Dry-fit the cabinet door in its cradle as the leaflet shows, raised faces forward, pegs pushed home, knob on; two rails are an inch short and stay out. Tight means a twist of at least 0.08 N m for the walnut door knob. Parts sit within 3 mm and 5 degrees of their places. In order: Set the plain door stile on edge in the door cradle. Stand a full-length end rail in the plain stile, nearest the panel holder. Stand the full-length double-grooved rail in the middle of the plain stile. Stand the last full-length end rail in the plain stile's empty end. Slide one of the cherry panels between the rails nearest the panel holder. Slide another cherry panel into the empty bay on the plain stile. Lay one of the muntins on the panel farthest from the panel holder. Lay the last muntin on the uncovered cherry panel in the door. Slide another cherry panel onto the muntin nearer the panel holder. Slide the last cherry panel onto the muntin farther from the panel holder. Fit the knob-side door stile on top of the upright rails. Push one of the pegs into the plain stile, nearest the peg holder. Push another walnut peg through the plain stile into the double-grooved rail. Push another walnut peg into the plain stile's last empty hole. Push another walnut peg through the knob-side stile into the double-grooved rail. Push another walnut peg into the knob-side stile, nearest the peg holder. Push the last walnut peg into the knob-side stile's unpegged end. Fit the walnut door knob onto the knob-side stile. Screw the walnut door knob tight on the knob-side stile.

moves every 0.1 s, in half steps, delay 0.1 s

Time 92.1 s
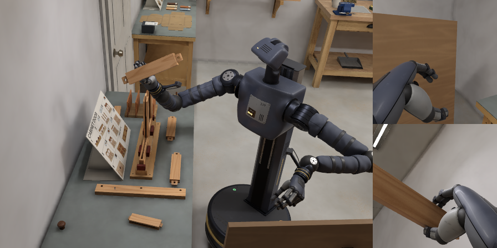C534 R461677597466453419460429558043t515517625i524574625m506575625r490543556l478542551e498767683 L598756502429563470502545589065t515493624i523414625m506414625r490460566l479461559e710749559

R488576500464532470500
R486584504466534468500
R491592505467536466500e558546430
R496600502471534465500e555536439 L500500500
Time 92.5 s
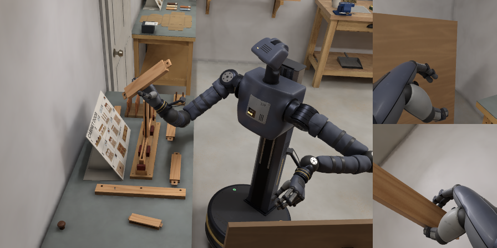C534 R457696599436447445464457583043t515517625i524574625m506575625r490543556l478542551e510780667 L598756502429563470502545589065t515493624i523414625m506414625r490460566l479461559e710749559

R502604502476530467500e547526454
R506602503480528468500e528512470
R508602503486526468500e520508479
R510602503488522469500e529514476
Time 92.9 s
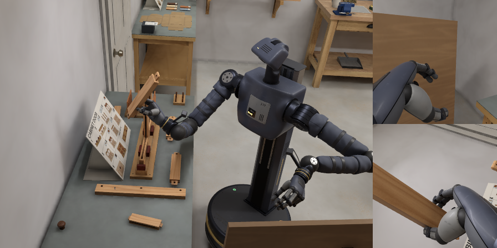C534 R458720601414460469476478595043t515517625i524574625m506575625r490543556l478542551e518784660 L598756502429563470502545589065t515493624i523414625m506414625r490460566l479461559e710749559

R510602503488522469500e543520470
R512602502488522469500e546518466 L500500500
R512600502488522469500e544514466
R509600505488522469500e542510466
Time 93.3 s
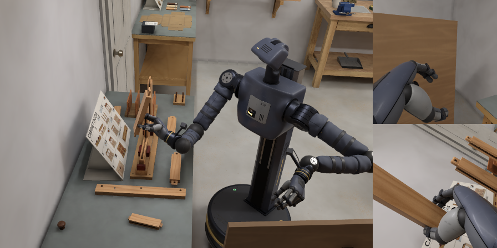C534 R460743602403479487488491599043t515517625i524574625m506575625r490543556l478542551e528788653 L598756502429563470502545589065t515493624i523414625m506414625r490460566l479461559e710749559

R509598505488522469500e531502472
R509592505489520473500t504545483i497476493m500478493e516496480
R506572503492512481500e501496492
R502552502497506488500e500500498
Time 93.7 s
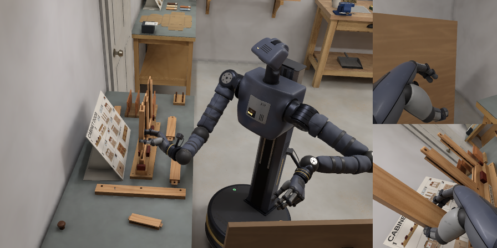C534 R461764604400497501501500600042t514517625i523574625m506575625r490543556l478542551e532788649 L598756502429563470502545589065t515493624i523414625m506414625r490460566l479461559e710749559

R500528502
hold
R500500500
hold
hold
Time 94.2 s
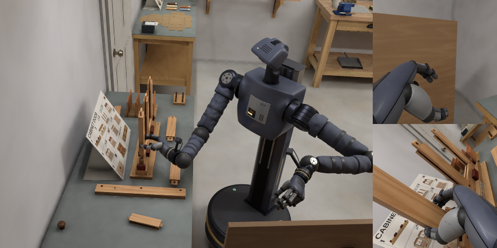C534 R461768604400500502502500600042t513518624i523574625m506575625r490543556l478542551e532788649 L598756502429563470502545589065t515493624i523414625m506414625r490460566l479461559e710749559

R500500500496502499500t507544483m500477492
R500504502494504499500e493492495
R500506502496504499500
R498506500
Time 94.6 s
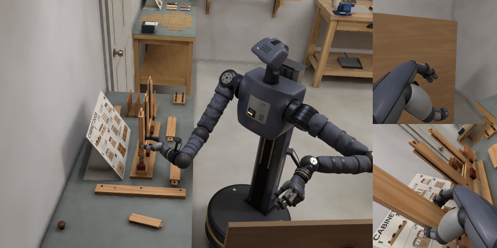C534 R461769604400501504504503600042t515517625i523574625m508575625r490543556l478542551e532787649 L598756502429563470502545589065t515493624i523414625m506414625r490460566l479461559e710749559

R500506500
R500508500
R500508500
R500508500
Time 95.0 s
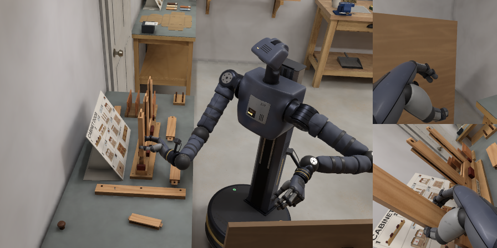C534 R461771604400501505505503600042t515517625i523574625m508575625r490543556l478542551e532788648 L598756502429563470502545589065t515493624i523414625m506414625r490460566l479461559e710749559

R500510500
R500510500
R502510500
R502510500
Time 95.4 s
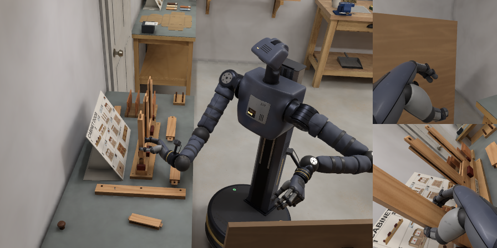C534 R461773604400501505505503600042t515517625i523574625m508575625r490543556l478542551e533788649 L598756502429563470502545589065t515493624i523414625m506414625r490460566l479461559e710749559

R500510500
R500510500
R500510500e495500505
R500510500e491498505
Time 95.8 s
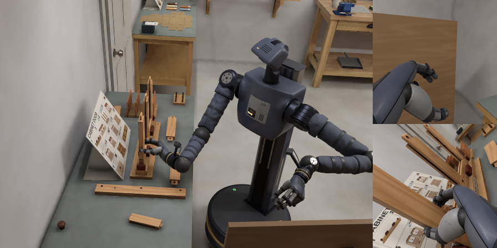C534 R461776604400501505505503600042t514517625i523574625m508575625r490543556l478542551e533789649 L598756502429563470502545589065t515493624i523414625m506414625r490460566l479461559e710749559

R500508500t507545482m498478492e494498503
R500508502
R500508502
hold
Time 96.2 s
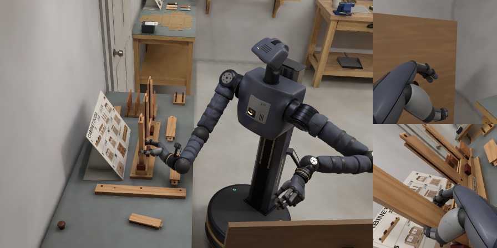C534 R461777604400500504504503600042t515518624i523574625m508575625r490543556l478542551e532788649 L598755502429563470502545589065t515493624i523414625m506414625r490460566l479461559e710749559

hold
R498500500500500500500
hold
hold
hold
R500500500500500500500
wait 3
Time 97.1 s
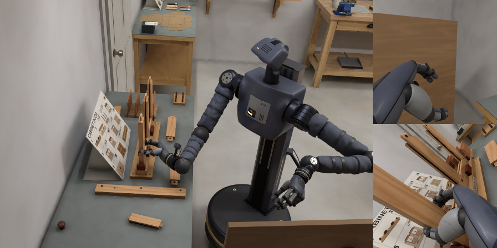C534 R461776604400500504504502600042t515518624i523575625m507575625r490543556l478542551e532788649 L598756502429563470502545589065t515493624i523414625m506414625r490460566l479461559e710749559

hold
R500502500t503524495i499488498m499488497
R500506500498500500500t500501500i500499500m500499500
R500508500t500499500i500502500m500501500
Rt500498500i500503500m500503500
R500504498500500498500t500498500i499503500m500503500
Rt500492499i500507499m500507499r500499502l500499501
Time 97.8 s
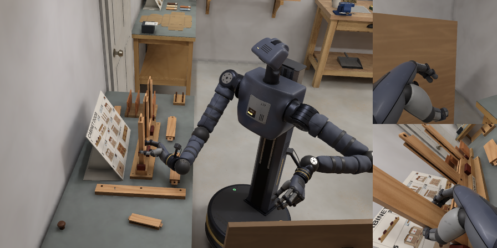C534 R461777604400500504504503600049t516514625i523578626m508578626r490543556l478542551e533789649 L598756502429563470502545589065t515493624i523414625m506414625r490460566l479461559e710749559

Rt500490499i500511499m499511499r500497503l501498505
Rt499493500i501508500m499508500r500498506l500499503
Rt499498500i501503500m499502500r500499504l501498505
Rl500500503
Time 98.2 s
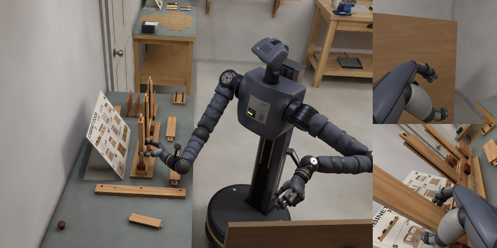C534 R461778604400501504504503600068t515506624i523588625m507588625r490540560l478541554e533788649 L598756502429563470502545589065t515493624i523414625m506414625r490460566l479461559e710749559

Rr500500502
Rt500501500i500499500r500500502l500500502
R512500500r500500502
R536500499r500500502
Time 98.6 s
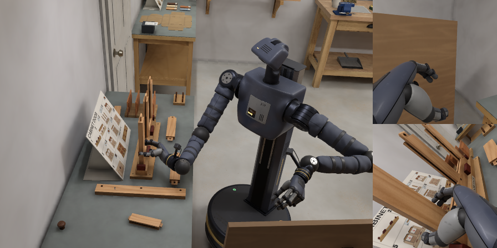C534 R462777604400501504504503600065t515507624i524586625m507586625r490540563l478540558e533789649 L598756502429563470502545589065t515493624i523414625m506414625r490460566l479461559e710749559

R549490502r500500502l501500501
R546476510r500500502e529520506
R539460523e532522510
R538442533l500499501e524522515
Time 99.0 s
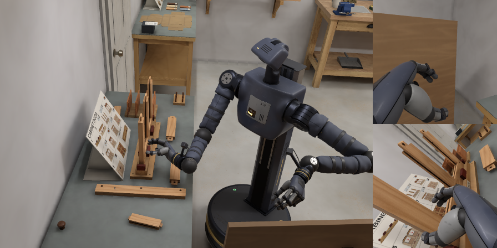C534 R471774606400501504504503600065t515507624i524586625m507586625r490540565l479540559e539793651 L598756502429563470502545589065t515493624i523414625m506414625r490460566l479461559e710749559

R541428539e520518514
R546424543e517514510
R548422542e513508506
R546422543e510504501
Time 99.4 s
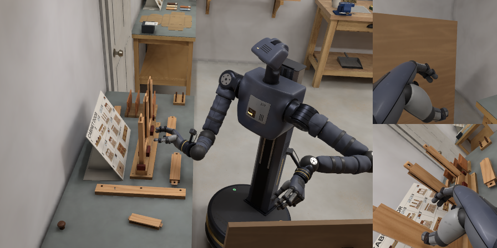C534 R482756616400501504504503600065t515507624i524586625m507586625r490540566l478539560e543797654 L598756502429563470502545589065t515493624i523414625m506414625r490460566l479461559e710749559

R546422543
R546422543
R546420543
R546420543e492486481
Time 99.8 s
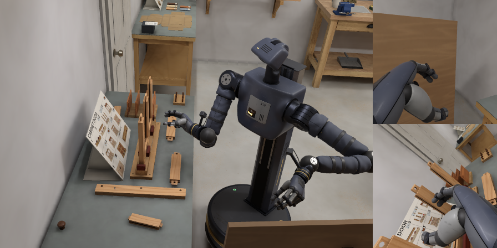C534 R491741624400501504504503600065t515507624i524586625m507586625r490540566l478539560e544796652 L598756502429563470502545589065t515493624i523414625m506414625r490460566l479461559e710749559

R546422543e485480476
R546422543e480474472
R543426541e478468469
R539434535e478466469
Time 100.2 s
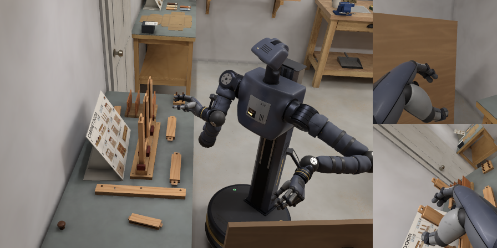C534 R501724634400501504504503600065t515507624i524586625m507586625r490540566l478539560e540790646 L598755502429563470502545589065t515493624i523414625m506414625r490460566l479461559e710749559

R530446528e481468474
R521460522e483474480
R514476514e488484487
hold
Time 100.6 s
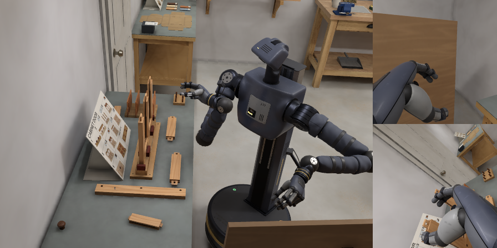C534 R507713639400501504504503600065t515507624i524586625m507586625r490540566l478539560e537785641 L598756502429563470502545589065t515493624i523414625m506414625r490460566l479461559e710749559

hold
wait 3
R500500502
hold
hold
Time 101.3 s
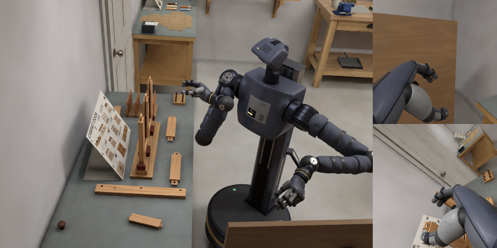C534 R508712640400501504504503600065t515507624i524586625m507586625r490540566l478539560e537785641 L598756502429563470502545589065t515493624i523414625m506414625r490460566l479461559e710749559

hold
B500500495
B500500482
R498500502 B500500467
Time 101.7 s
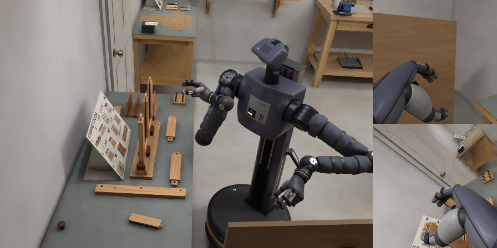C534 R508712642400500507507503600065t515507624i524586625m507586625r490540566l478539560e536785643 L595756503428563471504545589065t515493624i523414625m506414625r490460566l479461559e708749557

L496500502 B500500461
B500500469
B502500486
R504498498 B511500498
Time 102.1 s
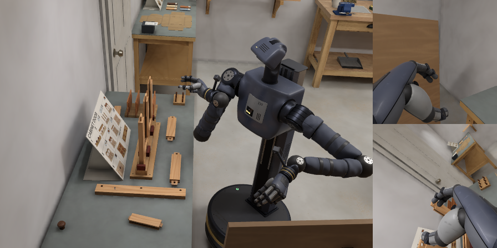C534 R505713653401501515515503599065t515507624i524586625m507586625r490540566l478539560e535785650 L580755506426563478512545589065t515493624i523414625m506414625r490460566l479461559e698749550

L504500498 B525500502
B539500501
B547500500
B546500500
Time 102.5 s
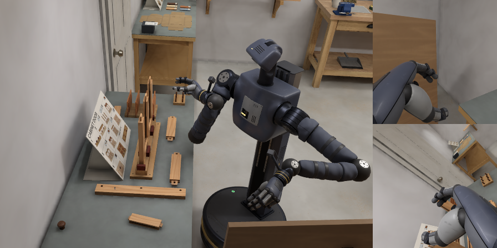C534 R493712643401501515515503599065t515507624i524586625m507586625r490540566l478539560e523785641 L568756496426563478511545589065t515493624i523414625m506414625r490460566l479461559e686749541

B537500500
B522500500
B507500497
B500500486
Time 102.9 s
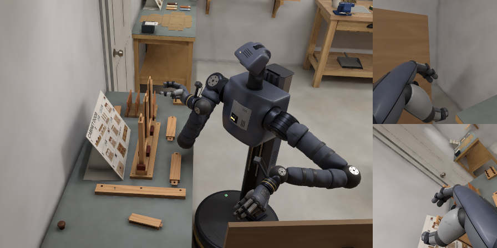C534 R484713636401501515515503599065t515507624i524586625m507586625r490540566l478539560e514785635 L559756490426563478512544589065t515493624i523414625m506414625r490460566l479461559e677749534

B499500471
R496502502 L494500501 B500500455
B500500443
B500500435
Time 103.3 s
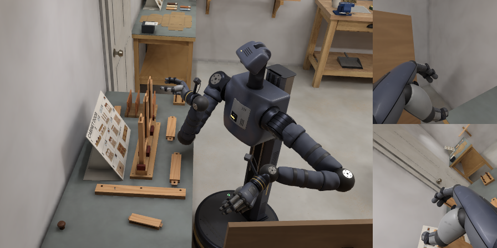C534 R484713651404501528528503596065t515507624i524586625m507586625r490540566l478539560e513785646 L540756496424563487523545587065t515493624i523414625m506414625r490460566l479461559e662749525

B500500432
L500498502 B500500433
B500500438
R500500500 B500500448
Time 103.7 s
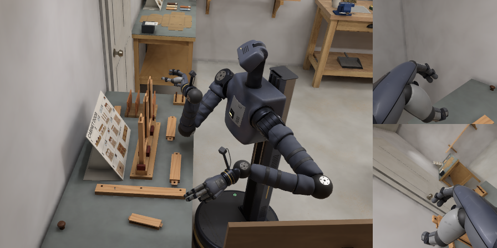C534 R488712675411501546546503589065t515507624i524586625m507586625r490540566l478539560e515785664 L511755512423563503540545580065t515493624i523414625m506414625r490460566l479461559e636748515

L502500500 B500500460
B500500475
R502500498 L506500499
R499500496 L506500497
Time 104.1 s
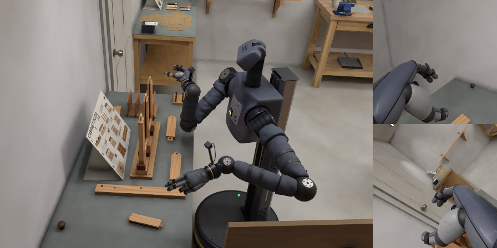C534 R491713685416501554554503584065t515507624i524586625m507586625r490540566l478539560e517785671 L500755520423563509546545577065t515493624i523414625m506414625r490460566l479461559e625749513

hold
hold
L498500500
hold
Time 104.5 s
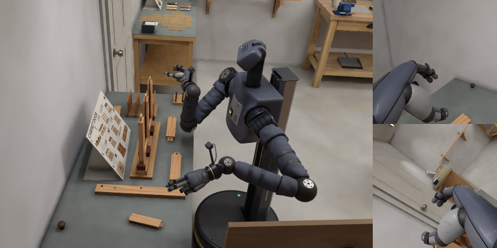C534 R491713684415501553553503584065t515507624i524586625m507586625r490540566l478539560e517785670 L501756520423563509546545577065t515493624i523414625m506414625r490460566l479461559e626749513

hold
R498498502502498500500t500501500i500498500m500499500
R487492510514494500500t500510500i500490500m500491500e485502540
R472484520528488500500t500513500i500487500m500488500e488514566
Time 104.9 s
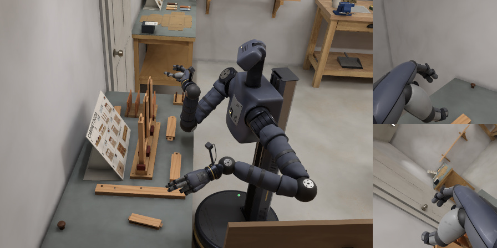C534 R490712684414498552552499586060t515509624i524583625m507584625r490540566l478539560e515785674 L501756519423563509546545577065t515493624i523414625m506414625r490460566l479461559e626749513

R460478531540482501500t500512500i500488500m500488500
R452474534548478500500t500510500i500495500m500495500
R452472534553474501500t500502500i500496500m500495500
R454470532551470504500t500502500i500497500m500496500
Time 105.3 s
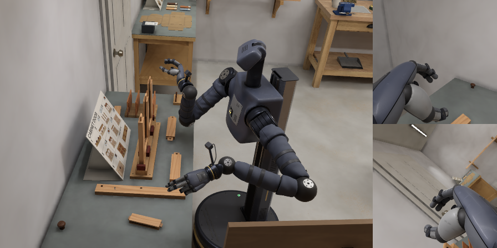C534 R479705691408483534538469587035t515522624i524572625m507573625r490540566l478539560e516790697 L501756519423563509546545577065t515493624i523414625m506414625r490460566l479461559e626749513

R457470530547466506500t500502500i500499500m500498500
R461470527547462506500t501515497i499494499m500494498r500500498l501501498e532480659
R463470523545460504500t500503500i500499500m500498500r500500501l501500500e541462666
R467470522541458505500t501511497i499493499m500494498r500500498l500500498
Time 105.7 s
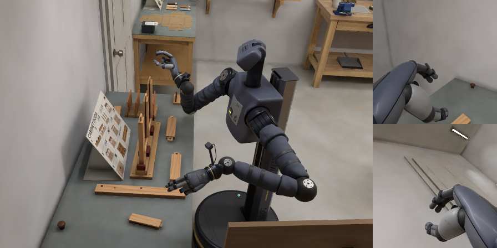C534 R469699695404473499517440578022t515531623i523567625m507567624r490540565l479539559e522786730 L501756519423563509546545577065t515493624i523414625m506414625r490460566l479461559e626749513

R470472520539456505500t500494501i500502501m500502501r500500501l500500501
R472472518541456503500
R474474517541456503500
R476476515538456501500e585394602
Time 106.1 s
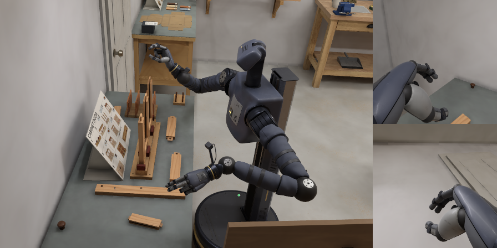C534 R463693697412476460496419558028t515526624i523569626m507569625r490540566l479539560e538767763 L501756520423563509546545577065t515493624i523414625m506414625r490460566l479461559e626749513

R477478511540456499500e567422564
R481480508540456497500e542466529
R484488514541460493500
R488498520543464491500
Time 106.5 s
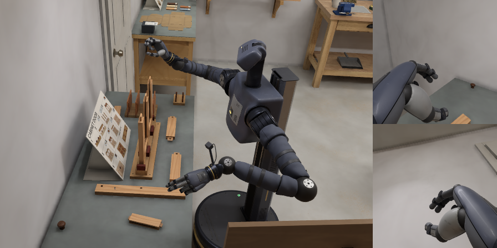C534 R460689698430495429479406527029t515525624i523569626m507569625r490540566l479539560e548756772 L501755519423563509546545577065t515493624i523414625m506414625r490460566l479461559e626749513

R497508521541470487500
R501516520536476485500
R502520516530482486500
R504520514527488489500
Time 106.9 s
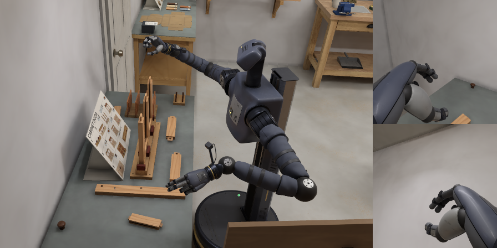C534 R460694702445523419468405495029t515525624i523569626m507569625r490540566l479539560e550751774 L501756520423563509546545577065t515493624i523414625m506414625r490460566l479461559e626749513

R504530518530492484500
R507542523535494477500
R508562531539500471500
R509580537540508467500
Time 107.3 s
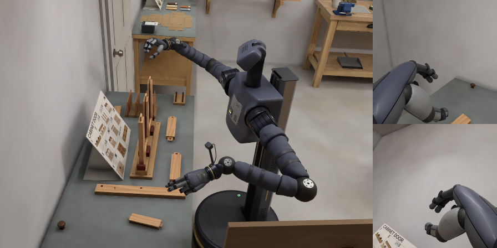C534 R462704707455551427454416470029t515525624i523569626m507569625r490540566l479539560e553746776 L501756520423563509546545577065t515493624i523414625m506414625r490460566l479461559e626749513

R509590541538514465500
R509592541536518463500
R507594541532522466500
R505594540530524468500e523502503
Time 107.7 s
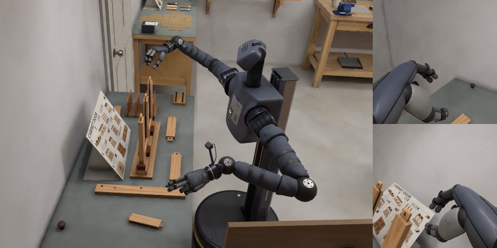C534 R464726718464579450430442459029t515525624i523569626m507569625r490540566l479539560e558748776 L501756519423563509546545577065t515493624i523414625m506414625r490460566l479461559e626749513

R503596540528528468500e521498503
R501596538526530468500e516502502
R499596540523532471500e516500502
R499598540521534473500e516496502
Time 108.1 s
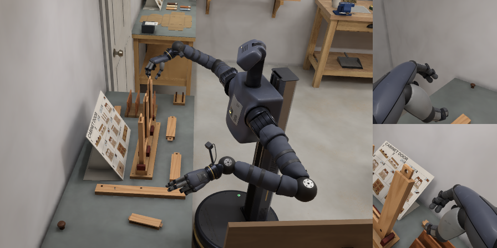C534 R464748727476593474411468469029t515525624i523569626m507569625r490540566l479539560e562748777 L501755519423563509546545577065t515493624i523414625m506414625r490460566l479461559e626749513

R499598540521536473500e508490503
R497596539519536475500
R496590535517532478500
R496580533517528478500
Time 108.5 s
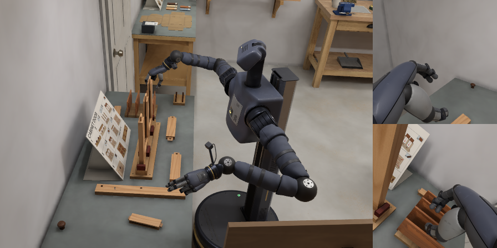C534 R464770737489599492401489491029t515525624i523569626m507569625r490540566l479539560e563746777 L501756519423563509546545577065t515493624i523414625m506414625r490460566l479461559e626749513

R497562527514522482500
R498542518509516489500
R501522508505508495500
hold
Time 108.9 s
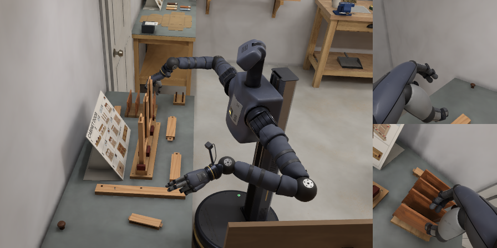C534 R464780741499600500400499503029t515525624i523569626m507569625r490540566l479539560e560743778 L501756520423563509546545577065t515493624i523414625m506414625r490460566l479461559e626749513

hold
hold
hold
R498520500
R498538502
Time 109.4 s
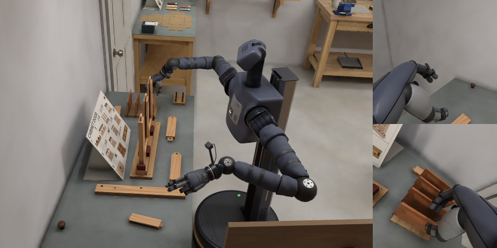C534 R464781741498600500400498503029t515525624i523569626m507569625r490540566l479539560e560743778 L501756519423563509546545577065t515493624i523414625m506414625r490460566l479461559e626749513

R500538502
R500528500e504498501
R500516500e502494502
hold
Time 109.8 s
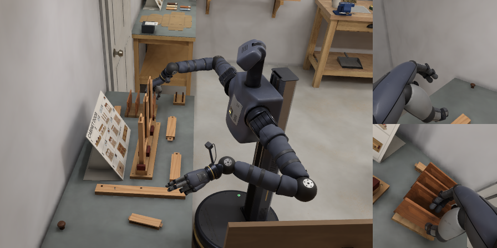C534 R464788742498600500400498503029t515525624i523569626m507569625r490540566l479539560e561743778 L501756520423563509546545577065t515493624i523414625m506414625r490460566l479461559e626749513

hold
Rt500503500i500495500m500496500
Rt500504500i500494500m500495500
Ri500494500m500495500
Rt500504500i500494499m500495500
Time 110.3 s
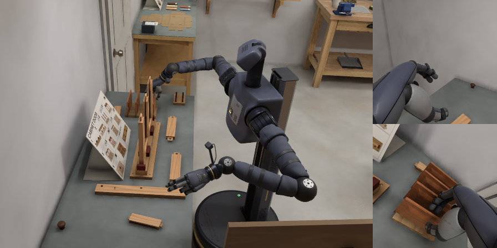C534 R464788742498600500400498503022t515528624i523564626m507565625r490540566l479539560e561743778 L501756520423563509546545577065t515493624i523414625m506414625r490460566l479461559e626749513

Ri500494499m500495500
Rt499503500i500495500m500495500
Rt499503500i500496500m500495500
Rt500504500i500496500m500495500
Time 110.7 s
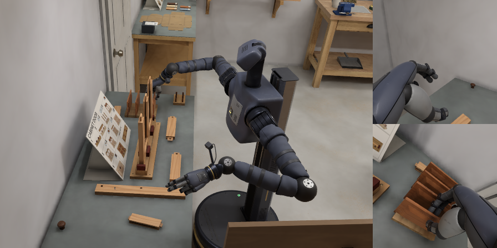C534 R464788741498600500400498503013t515531624i523558625m507559625r490540566l479539560e561743778 L501756520423563509546545577065t515493624i523414625m506414625r490460566l479461559e626749513

Rt500504500i500495500m500495500
Rt500504500i500495500m500495500
Rt500504500i500498500m500495500
Rt500501500m500499499
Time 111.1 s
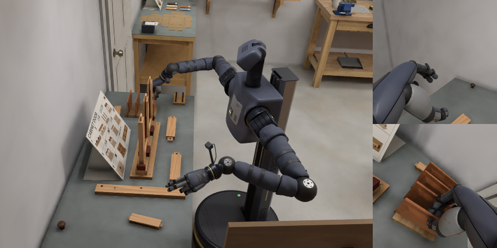C534 R464788741498600500400498503004t515535624i524554626m507554626r490540566l479539560e561743778 L501756519423563509546545577065t515493624i523414625m506414625r490460566l479461559e626749513

Rt501507497i499495498m499496497r500500499l500500499
Rt502515494i498491496m499492495r500500497l500500497
Rt502520492i497488495m499489494l501500497
Rm499490495r500500497
Ri497490496r500500497l501501498
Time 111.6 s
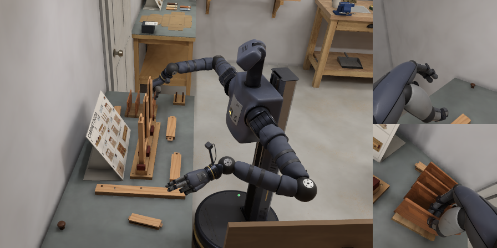C534 R464788742498600500400498503001t515537623i524553625m507553625r490540563l479539557e561743778 L501756520423563509546545577065t515493624i523414625m506414625r490460566l479461559e626749513

Rl501500498
Rr500500497l500500498
R500494500r500500497l500500498
R502470500
